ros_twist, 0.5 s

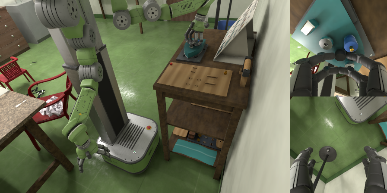R 174 -428 690, 0 0 -100, 60 80 0, 126, tips 18 -74 147, 18 74 147, -18 74 147, -18 -74 147. L 405 391 926, -24 -24 -94, 78 -63 -4, 24, tips 18 24 133, 18 -15 130, -18 -5 127, -18 7 127. Base. Camera 692 -651 1483, -42 61 -67, 88 45 -14

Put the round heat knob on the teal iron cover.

right_twist: {linear: {x: 0.001, y: 0.000, z: 0.000}, angular: {x: 0.00, y: 0.00, z: 0.00}}
right_gripper: {position: 0.126}
right_thumb: {thumb_x: 0.000, thumb_y: 0.000, thumb_z: 0.000}
right_index: {index_x: 0.000, index_y: 0.000, index_z: 0.000}
right_middle: {middle_x: 0.000, middle_y: 0.000, middle_z: 0.000}
right_ring: {ring_x: 0.000, ring_y: 0.000, ring_z: 0.000}
left_twist: {linear: {x: 0.001, y: -0.002, z: 0.002}, angular: {x: 0.00, y: 0.01, z: -0.01}}
left_gripper: {position: 0.028}
left_thumb: {thumb_x: -0.001, thumb_y: -0.006, thumb_z: -0.005}
left_index: {index_x: 0.000, index_y: -0.043, index_z: 0.018}
left_middle: {middle_x: 0.000, middle_y: -0.049, middle_z: 0.016}
left_ring: {ring_x: 0.000, ring_y: 0.046, ring_z: 0.017}
cmd_vel: {linear: {x: -0.001, y: 0.000}, angular: {z: 0.000}}
